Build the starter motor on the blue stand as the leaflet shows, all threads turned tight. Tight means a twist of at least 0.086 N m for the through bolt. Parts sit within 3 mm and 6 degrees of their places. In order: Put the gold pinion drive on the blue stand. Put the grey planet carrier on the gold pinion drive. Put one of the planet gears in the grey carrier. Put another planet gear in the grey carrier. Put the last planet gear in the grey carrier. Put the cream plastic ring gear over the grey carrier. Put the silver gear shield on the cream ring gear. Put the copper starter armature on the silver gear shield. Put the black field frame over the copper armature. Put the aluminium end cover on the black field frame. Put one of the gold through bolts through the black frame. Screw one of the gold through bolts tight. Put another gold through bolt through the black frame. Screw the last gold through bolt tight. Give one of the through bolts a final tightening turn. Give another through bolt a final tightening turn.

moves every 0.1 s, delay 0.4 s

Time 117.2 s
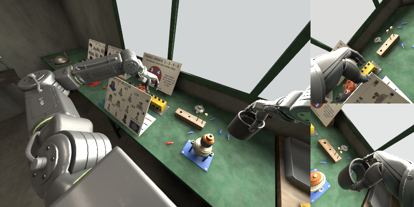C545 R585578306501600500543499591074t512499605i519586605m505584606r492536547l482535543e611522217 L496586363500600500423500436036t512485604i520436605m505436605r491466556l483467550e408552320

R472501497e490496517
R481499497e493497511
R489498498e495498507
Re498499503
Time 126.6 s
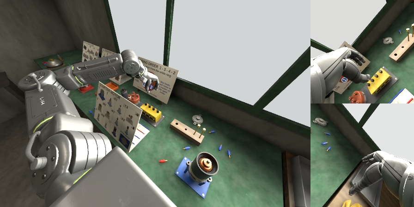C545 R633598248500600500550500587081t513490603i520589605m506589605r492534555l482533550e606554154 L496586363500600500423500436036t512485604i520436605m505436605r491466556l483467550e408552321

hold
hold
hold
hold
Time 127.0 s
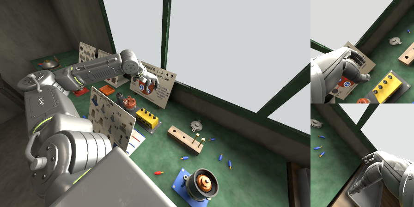C545 R633597247500600500550500587081t513490603i520589605m506589605r492534555l482533550e605554152 L495586363500600500423500436036t512485604i520436605m505436605r491466556l483467550e407552319

hold
hold
hold
R499499498 L508506497500499500500t500501500i500499500m500499500
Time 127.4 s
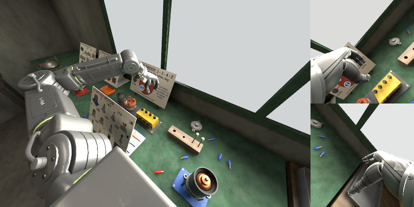C545 R633597248500600500550499587081t513490603i520589605m506589605r492534555l482533550e606554155 L496586364500600500423501436036t512485604i520436605m505436605r491466556l483467550e408552321

L519515497500498500500t500502500i500498500m500498500
L534526497500496500500
L544534496500494500500
L550538494500493500500
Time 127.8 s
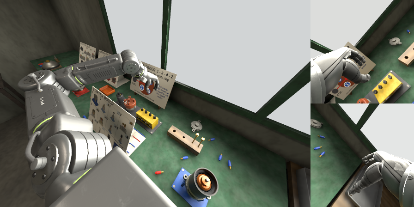C545 R633597248500600500550500587081t513490603i520589605m506589605r492534555l482533550e606554154 L496586363500600500423500436036t512485604i520436605m505436605r491466556l483467550e408552321

L553540493500493500500
L554541493501493499500
L554541493501493499500e562494529
L554542493501493499500
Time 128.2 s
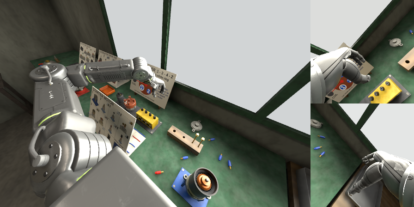C545 R633597248500600500550500587081t513490603i520589605m506589605r492534555l482533550e606554154 L507594363500600500427500432040t512487604i520435605m505435606r491466556l483467550e415549326

L554542493500493499500
L554542493500493499500
L554541493501493499500
L554541493501493499500
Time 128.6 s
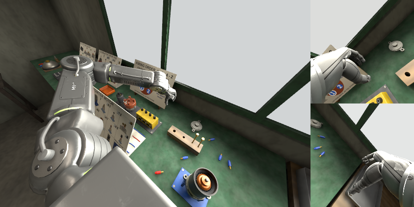C545 R633598248500600500550500587081t513490603i520589605m506589605r492534555l482533550e606554154 L524608361499600500432499426040t512487604i520435605m505435606r491466556l483467550e432546336

L554541494501493499500e569525501
L554541494501493499500e566526496
L554541494501493499500e567528490
Re501500501 L553540494501493499500e564531485
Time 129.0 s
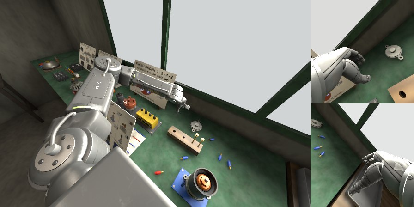C545 R633598248500600500550500587081t513490603i520589605m506589605r492534555l482533550e606554154 L541622359499600500438499421040t512487604i520434605m505435606r491466556l483467550e453549342

L551538494501493499500e560531481
L542533494501494499500e551529480
L532524496501496499500
L519514498
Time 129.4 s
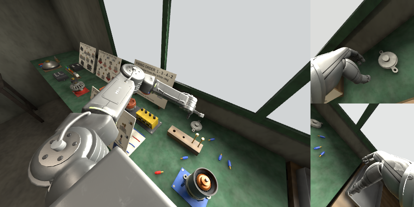C545 R633598248500600500550500587081t513490603i520589605m506589605r492534555l482533550e606554154 L556633357499600500444499417040t512487604i520434605m505435606r491466556l483467550e474557342

L509507499
L502502500500499499500
hold
hold
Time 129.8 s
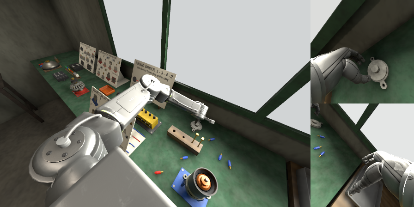C545 R633597248500600500550500587081t513490603i520589605m506589605r492534555l482533550e605554154 L572645356499600500450500414040t512487604i520435605m505435606r491466556l483467550e491565336

hold
hold
hold
hold
L498499501
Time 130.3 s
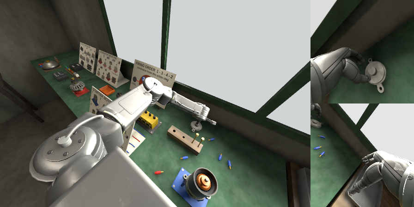C545 R633598248500600500550500587081t513490603i520589605m506589605r492534555l482533550e605554154 L574647355500600500450500413040t512487604i520435605m505435606r491466556l483467550e494567335

L497499501
hold
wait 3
L501510499
L503521498
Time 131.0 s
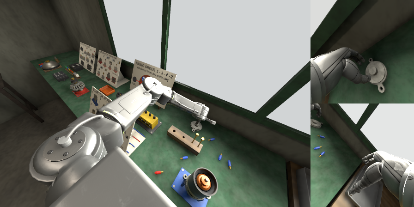C545 R633598248500600500550500587081t513490603i520589605m506589605r492534555l482533550e605554154 L573647356500600500450500413040t512487604i520435605m505435606r491466556l483467550e494567335

L504528498
L503527499
L501519499
L499511499
hold
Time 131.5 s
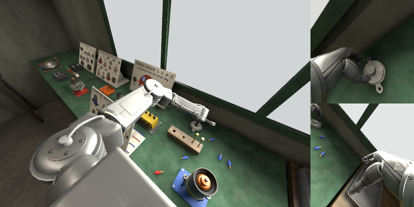C545 R633598248500600500550500587081t513490603i520589605m506589605r492534555l482533550e605554154 L574650356500600500450500413040t512487604i520435605m505435606r491466556l483467550e495569334

hold
hold
hold
Lt500494500i500506500m500506500
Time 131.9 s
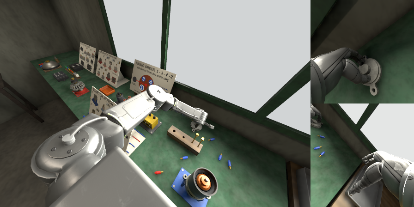C545 R633598248500600500550500587081t513490603i520589605m506589605r492534555l482533550e605554154 L575657355500600500450500413040t512487604i520435605m505435606r491466556l483467550e497574331

Lt500488500i500511500m500512500
Lt500488500i500512500m500512500
Lt500494500i500506500m500503500
Lt501492498i499503499m500503498r500500499
Lt502480493i498508497m500508495r500500497l500500498
Lt504471487i498513495m500514493
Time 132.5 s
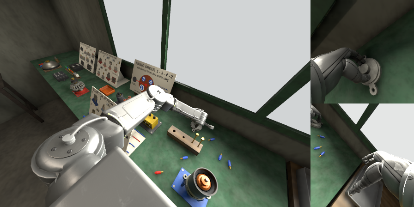C545 R633598248500600500550500587081t513490603i520589605m506589605r492534555l482533550e605554154 L575657355500600500450500413030t512482605i520440605m505440606r491466556l483467550e497575331

Lt503472488i498514495
L499493500t503472488i498516495m499516494r500500498l501500498
L498484500r500500498e500488504
L498472500r500500498l501500498
L498461500
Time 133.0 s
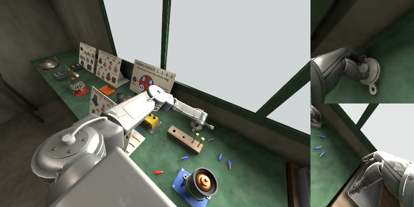C545 R633598248500600500550500587081t513490603i520589605m506589605r492534555l482533550e605554154 L575657355500600500450500413020t513476604i520443605m505444605r491466553l482467548e497575331

L499454500r500500498l500500498
L499451500
L499454500
L499461500r500499498l500499499e497475505
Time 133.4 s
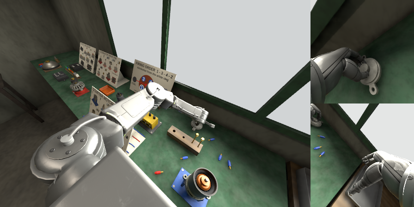C545 R633598248500600500550500587081t513490603i520589605m506589605r492534555l482533550e605554154 L575652355500600500450500413020t513477604i520444605m504445605r492466551l483467546e496572332

L499471500e499481503
Le501488501
L498492499
Lr500499499l500499499
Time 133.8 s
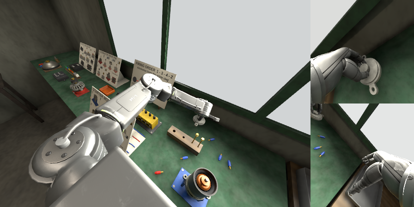C545 R633598248500600500550500587081t513490603i520589605m506589605r492534555l482533550e605554154 L575638355500600500450500413020t513477604i520444605m504445605r492466550l482467545e493564336

hold
hold
B497502500
B489506500
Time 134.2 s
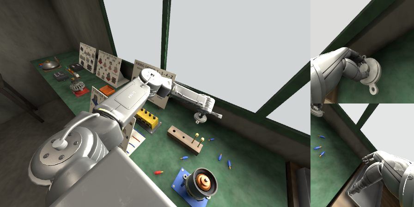C545 R633598248500600500550500587081t513490603i520589605m506589605r492534555l482533550e605554154 L575632355500600500450500413020t513477604i520444605m504445605r492465548l482466544e492559337

B478513500
B466521500
B457527501
B449531501
Lt502472488r500499499 B445534501
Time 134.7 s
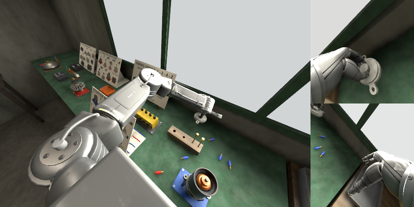C545 R632598248500600500550500587081t513490603i520589605m506589605r492534555l482533550e604554153 L574633355500600500450500413020t513477604i520444605m504445605r492465548l482465543e491559336

B443535500
B445533501
B450530501
B457526501
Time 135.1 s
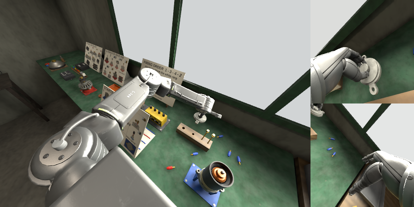C545 R632598248500600500550499587081t513490603i520589605m506589605r492534555l482533550e605554153 L574632355500600500450500413020t513477604i520444605m504445605r492465548l482465543e491558337

B466521500
B477514500
B489507500
hold
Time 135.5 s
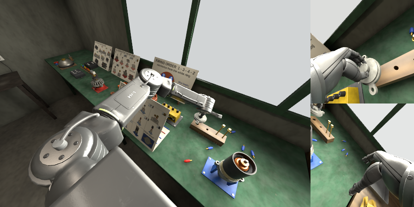C545 R633598248500600500550499587081t513490603i520589605m506589605r492534555l482533550e606554154 L575632355500600500450500413020t512477604i520444605m504444605r492464547l482465543e493559337

hold
hold
hold
hold
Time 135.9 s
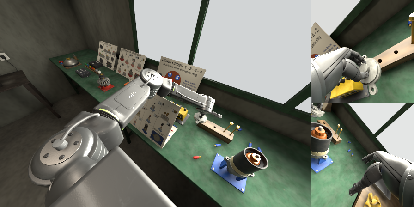C545 R634598249501600500550499587081t513490603i520589605m506589605r492534555l482533550e607554155 L576632356501600500450500413020t512477604i520444605m504444605r492464547l482465543e494559337

hold
hold
hold
L501491495500504500500
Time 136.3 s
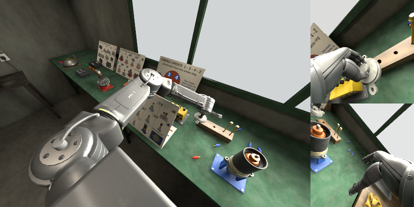C545 R633598248500600500550500587081t513490603i520589605m506589605r492534555l482533550e605554154 L575632355500600500450500413020t512477604i520444605m504444605r492464547l482465543e492559336

L502481489500509500500
L504468481500516500500
L506460475500521500500
L508454472500524500500e492473503
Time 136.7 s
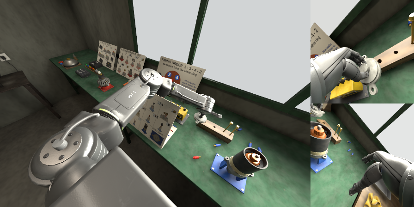C545 R633598248500600500550500587081t513490603i520589605m506589605r492534555l482533550e605554154 L575632355500600500450500413020t512477604i520444605m504444605r492464547l482465543e492559337

L509453470500525500500e492473502
L509452470500526500500e495471500
L509452470499526500500
L509452470499526500500i497516494
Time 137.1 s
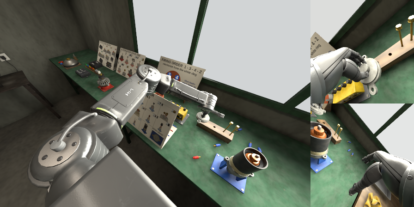C545 R633598248500600500550500587081t513490603i520589605m506589605r492534555l482533550e605554154 L576625350500600500439500421020t512477604i520444605m504444605r492464547l482465543e490554338

L509453469499526500500
L509456467500526500500
L510461464500526500500
L512467461500526500500
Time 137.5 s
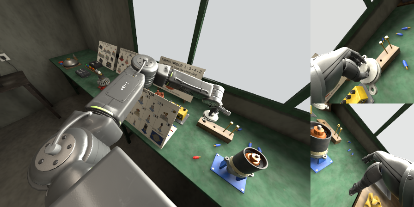C545 R633598248500600500550500587081t513490603i520589605m506589605r492534555l482533550e605554154 L580610341500600500419500441020t512477604i520444605m504444605r492464547l482465543e488545338

L513473459499526500500e514491493
L514480456499525500500
L515485453499525500500
L515491450500525500500
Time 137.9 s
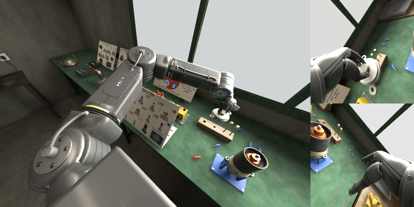C545 R633598248500600500550500587081t513490603i520589605m506589605r492534555l482533550e605554154 L583595331500600500406500467020t512477604i519444605m504445605r492464547l482465543e488539337

L516495449500526499500
L515500450500526499500
L514503452499526500500
L514507452499525500500e529514485
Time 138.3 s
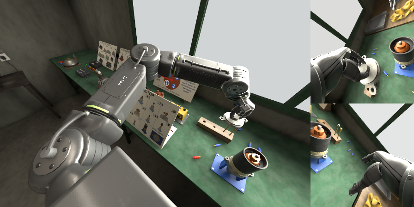C545 R633598248500600500550500587081t513490603i520589605m506589605r492534555l482533550e605554154 L588589317499600500400499494020t512477604i519444605m504445605r492464547l482465543e492537335

L514512452499524500500e530516483
L513514459499520499500e526515484
L509514468500516499500
L505509481
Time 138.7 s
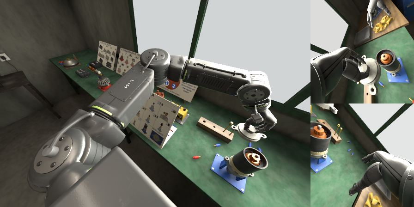C545 R633598248500600500550500587081t513490603i520589605m506589605r492534555l482533550e605554154 L593588301500600501403500523020t512477604i519444605m504445605r492464547l482465543e500540332

L501504491500505500500
Lt502472488i499516494
hold
hold
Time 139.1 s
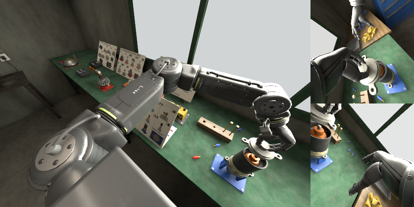C545 R633598248500600500550500587081t513490603i520589605m506589605r492534555l482533550e605554154 L598592287499600500411500546020t512477604i519444605m504445605r492464547l482465543e509545327

hold
hold
hold
hold
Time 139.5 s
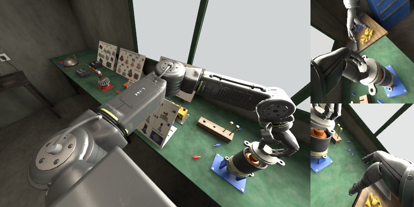C545 R633598248500600500550500587081t513490603i520589605m506589605r492534555l482533550e605554154 L599594285499600500413499550020t511477604i519444605m504444605r492464547l482465543e510546325

L498503498501496498500
L498506497501493496500
L498510497501493496500
L498511499t505472489i498515495
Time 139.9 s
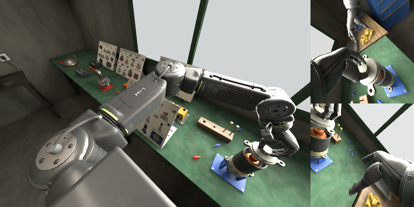C545 R633598248500600500550500587081t513490603i520589605m506589605r492534555l482533550e605554154 L599594285499600500413499550020t510477604i520445605m504444605r492464547l482465543e510546326

L498513500
L498514500
L499510499
L499505499t506471488
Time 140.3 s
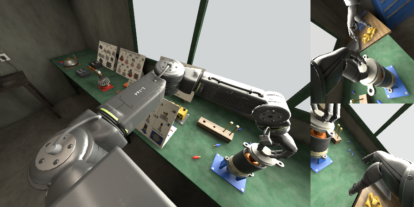C545 R633598248500600500550500587081t513490603i520589605m506589605r492534555l482533550e605554154 L599596284503600501410502544020t509477604i520445605m504444605r492464547l482465543e510545326

hold
hold
L498499500
hold
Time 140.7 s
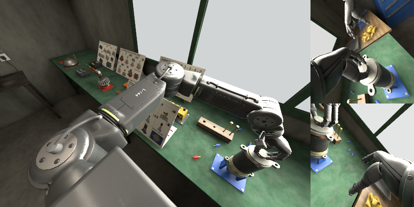C545 R633598248500600500550500587081t513490603i520589605m506589605r492534555l482533550e605554154 L599600284503600501410502544020t510477604i520445605m504444605r492464547l482465543e510547326

hold
L498499501500502501500
L498500501500504501500
L498502501
L499504500
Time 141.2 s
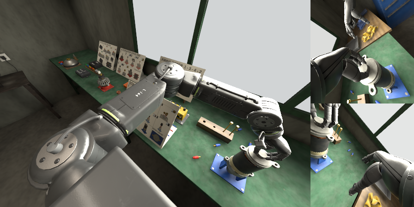C545 R633598248500600500550500587081t513490603i520589605m506589605r492534555l482533550e605554154 L599601284503600501410502544020t511477604i520445605m504445605r492464547l482465543e510548326

L499505500
L499506500
hold
hold
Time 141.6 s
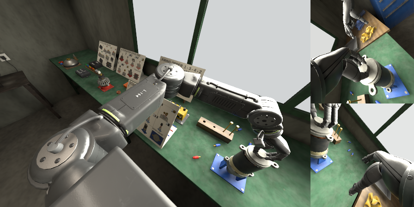C545 R633598248500600500550500587081t513490603i520589605m506589605r492534555l482533550e605554154 L599601285502600501412501547020t512477604i520445605m504445605r492464547l482465543e510549326

hold
L498500499
hold
hold
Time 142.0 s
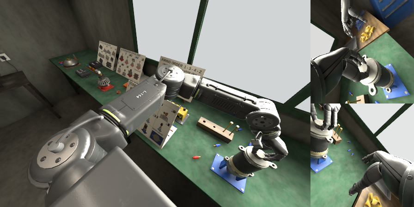C545 R633598248500600500550500587081t513490603i520589605m506589605r492534555l482533550e605554154 L599603285502600501412501547020t512477604i520445605m504445605r492464547l482465543e510550326

L498500500
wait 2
Lt504475490i497514495m501513494
Lt501489497i499506498m501505498
Lt500501500i501500500m499500500
Lt500501500i501499500m499499500
Lt500501500i500498500m499499500
Lt500502500i500498500m500498500
Lt500505500i500496500m500496500
Lt501506500i500495500m501494500r500501501l500502502
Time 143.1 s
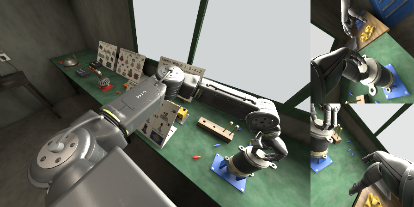C545 R633598248500600500550500587081t513490603i520589605m506589605r492534555l482533550e605554154 L599603285502600501412501547022t511478604i520444605m505444605r492464547l482465543e510550326

Lt501506500i499497500m501496500r500502505l500502505
Lt502504500r500501504l500501503
Lr500500504l500500502
L498494499r500501504l501500501
L498488499t501500501r500501504
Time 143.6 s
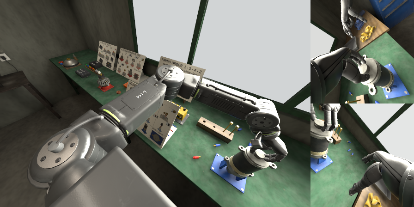C545 R633598248500600500550500587081t513490603i520589605m506589605r492534555l482533550e605554154 L599603285502600501412501547032t512483604i521439605m504438606r492464547l482466544e510550326

L499480500t500499501l500500501
L499475500t500498500l500500501
L498479500t499498500l500500501
Ll500500501
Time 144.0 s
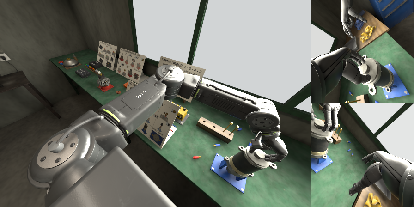C545 R633598248500600500550500587081t513490603i520589605m506589605r492534555l482533550e605554154 L599603285502600501412501547036t513486604i520438605m505437606r492465552l482467547e510550326

Ll500500501
Ll500500502
hold
hold
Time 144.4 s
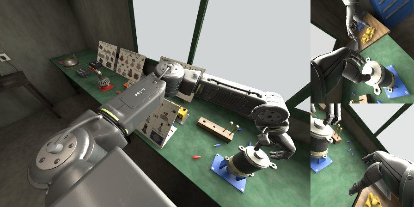C545 R633598248500600500550500587081t513490603i520589605m506589605r492534555l482533550e605554154 L599596285502600501412501547034t513484605i520438605m505437606r492466555l482467548e510547326

hold
Ri499500500m499489500
Ri496500500m498468492
Rt500499500i494500500m499453473
Rm500461461
Ri497501500m501479466
Rm501494482
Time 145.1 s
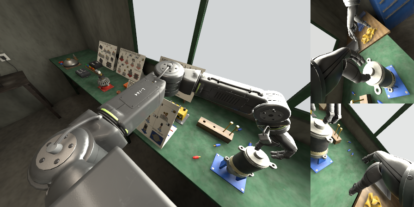C545 R633598248500600500550500587081t513490603i520589605m506589605r492534555l482533550e605554154 L599595285502600501412501547034t512484605i520438605m505437606r492466555l482467550e510547326

hold
hold
Rm500500499
hold
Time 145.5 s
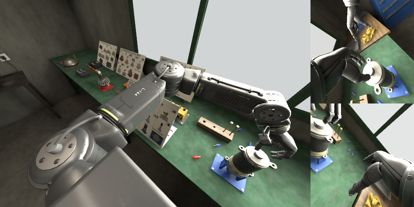C545 R633598248500600500550500587061t513490603i514589604m505538569r492534555l482533550e605554154 L599595285502600501412501547034t512484605i520438605m505437606r492466555l482467550e510547326

Rt500504501i500499500
R497501508500499500500t500511501i500493501 L491498505500498500500e494494504
R495503519500498500500t500516501i500488501 L481498513500494500500
R493507535500496500500t499513500i499490499 L467496525500489500500
R490510549500495500500t499512500i499494499 L454495534500485500500
R489512559500493499500t500513500i500494499 L445495541500483501500e444485528
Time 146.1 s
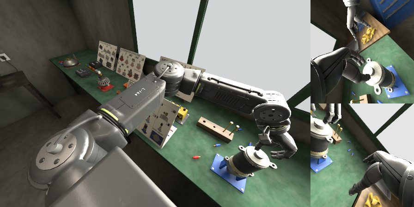C545 R633598248500600500550500587057t513491604i513585605m505536562r492534555l482533550e605554154 L599595285502600501412501547034t512484605i520438605m505437606r492466555l482467550e510547326

R487514563500493499500t500514500i500490500 L441495543499482501500e438485526
R487514564501493499500t500511500i500489500 L439495543499481501500
R488515564501493500500t500507500i500488500 L439494543499481501500
R488514565501492500500t500502500i500495500e511491569 L439494543500480501500
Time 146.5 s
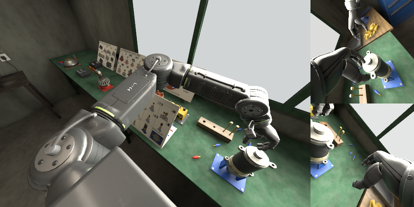C545 R631601260500600500546500589034t512508604i512573605m505536562r492534555l482533550e610550162 L589595293502600501407502536034t512484605i520438605m505437606r492466555l482467550e501543332

R488514565501492500500t500502500i500495500 L440494544500481501500
R488514566501493499500t501506498i501492498 L439494544500481501500
R487515566501493499500t500499500i500498500 L439494544499481501500e432502499
R487514566501493499500t500499500 L439495544499480501500e431504495
